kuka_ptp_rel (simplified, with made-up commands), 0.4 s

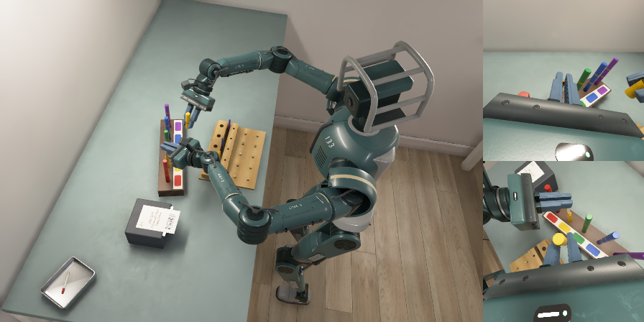R joints 98 18 -85 64 -70 64 -25, 613 19 207, 23 60 -77, 93 -36 0, 15. L joints 100 39 -110 96 14 -33 -88, 669 109 165, 89 -34 -29, -36 -93 0, 6. Torso joints 440. Base. Camera 293 898 1219, 8 -60 -80, -97 -22 7

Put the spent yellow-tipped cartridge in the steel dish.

R: PTP_REL {A1 -0.02, A2 -0.02, A3 0.00, A4 -0.06, A5 0.02, A6 0.01, A7 -0.04}
R: GRIP(0.4)
L: PTP_REL {A1 5.56, A2 -0.12, A3 -1.49, A4 0.36, A5 7.09, A6 0.58, A7 -3.33}
L: GRIP(6.1)
